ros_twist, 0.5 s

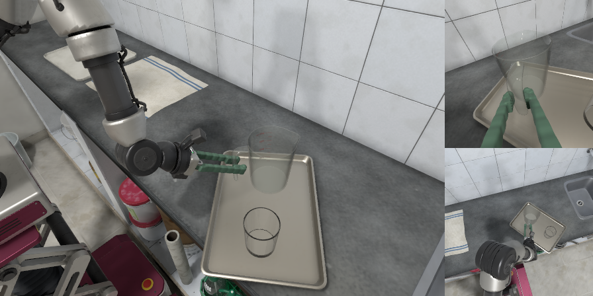R 546 -340 107, 79 -26 -56, -31 -95 0, 18. Camera 199 -685 632, 48 54 -69, 71 -70 -6

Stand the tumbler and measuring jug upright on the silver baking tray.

twist: {linear: {x: 0.000, y: -0.001, z: -0.021}, angular: {x: 0.00, y: 0.00, z: 0.00}}
gripper: {position: 0.000}
